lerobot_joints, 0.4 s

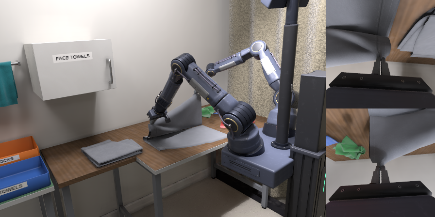R joints -2 42 11 78 -62 33 48, 701 -169 264, 67 -2 -74, 4 100 0, 4. L joints 2 46 -4 89 -80 8 62, 676 240 145, 67 -2 -74, 4 100 0, 3. Torso joints 538. Base. Camera -561 1053 665, 77 -57 -28, -60 -80 -6
{"right_j1.pos": -2.0, "right_j2.pos": 41.7, "right_j3.pos": 11.4, "right_j4.pos": 78.0, "right_j5.pos": -62.0, "right_j6.pos": 33.0, "right_j7.pos": 47.9, "right_grip.pos": 4, "left_j1.pos": 2.4, "left_j2.pos": 45.8, "left_j3.pos": -3.8, "left_j4.pos": 88.6, "left_j5.pos": -79.5, "left_j6.pos": 8.0, "left_j7.pos": 62.4, "left_grip.pos": 2, "t1.pos": 537.8, "forward.pos": 0.0, "left.pos": 0.0, "turn_left.pos": 0.0}

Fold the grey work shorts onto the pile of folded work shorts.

{"right_j1.pos": -3.0, "right_j2.pos": 40.1, "right_j3.pos": 9.3, "right_j4.pos": 82.5, "right_j5.pos": -64.4, "right_j6.pos": 30.7, "right_j7.pos": 52.1, "right_grip.pos": 3, "left_j1.pos": -5.4, "left_j2.pos": 47.1, "left_j3.pos": -15.8, "left_j4.pos": 89.9, "left_j5.pos": -76.8, "left_j6.pos": 1.3, "left_j7.pos": 65.6, "left_grip.pos": 3, "t1.pos": 537.5, "forward.pos": -0.1, "left.pos": 0.0, "turn_left.pos": 0.0}
